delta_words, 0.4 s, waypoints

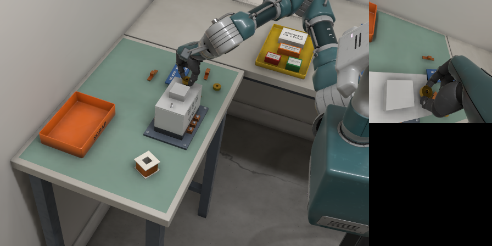R 65 852 1026, 0 100 -1, -60 0 80, 10, tips 16 28 124, 16 62 125, 7 45 63, -10 42 57, -21 41 51. Base. Camera 977, 5 71 70, 100 -7 0

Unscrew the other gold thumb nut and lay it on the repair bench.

R up 1 near 1 ccw 49 close 10t501516495i502483494m500500500r500501499l500501500 B500500500
